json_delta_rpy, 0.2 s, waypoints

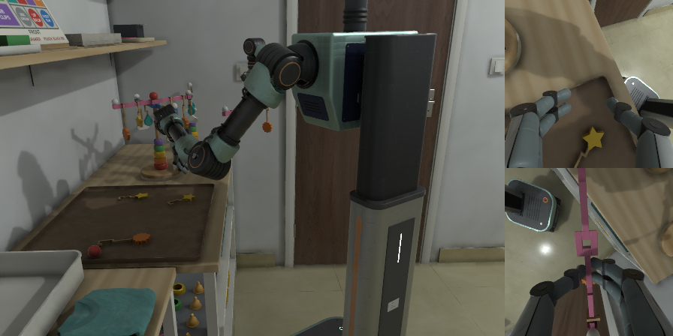R 652 -36 1100, 1 1 -100, 92 38 1, 2, tips 0 -10 145, 12 9 146, -12 9 146. L 524 316 913, 13 -41 -90, -82 -56 13, 51, tips 0 34 145, 12 -34 147, -12 -34 147. Base. Camera -784 830 1390, 81 -48 -33, -51 -86 -2

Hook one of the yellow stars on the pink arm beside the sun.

{"right": {"position": {"x": 0.3, "y": -1.0, "z": 0.9}, "grip": 0.00, "thumb": {"thumb_x": 0.0, "thumb_y": 23.2, "thumb_z": -12.2}, "index": {"index_x": 0.0, "index_y": -20.8, "index_z": -11.0}, "middle": {"middle_x": 0.0, "middle_y": -19.8, "middle_z": -10.0}}, "left": {"position": {"x": 22.1, "y": 114.9, "z": 0.0}, "rotation": {"roll": 20.1, "pitch": 0.4, "yaw": -20.2}, "grip": 0.40, "thumb": {"thumb_x": 0.0, "thumb_y": 0.4, "thumb_z": -0.1}, "index": {"index_x": 0.0, "index_y": 0.1, "index_z": 0.5}, "middle": {"middle_x": 0.0, "middle_y": 0.1, "middle_z": 0.5}}, "base": {"forward": 0.0, "left": -0.2, "turn_left": 0.0}}
